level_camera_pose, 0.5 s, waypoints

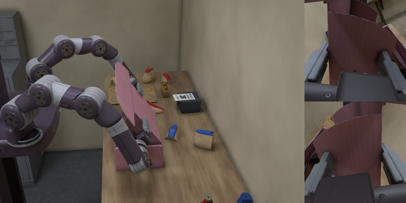R -60 748 1166, -7 -3 100, 78 -62 4, 80. L -88 749 1425, 14 -2 -99, -77 62 -12, 81. Base. Camera 949, 0 47 88, 100 0 0
R485687542493497600578438504080 L478687606514498401423562488081 B500500500

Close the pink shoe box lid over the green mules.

R484688542493498600577436504080 L477688606513498401424564489080
